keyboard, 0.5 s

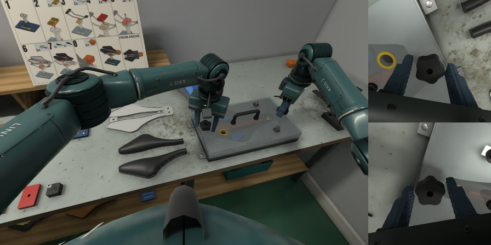R 363 438 475, 0 100 1, -69 0 -73, 47. L 73 439 398, 0 100 0, -91 0 40, 47. Base. Head 0 47. Camera 1332, 0 73 68, 100 0 0

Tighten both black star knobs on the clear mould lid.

R> e18
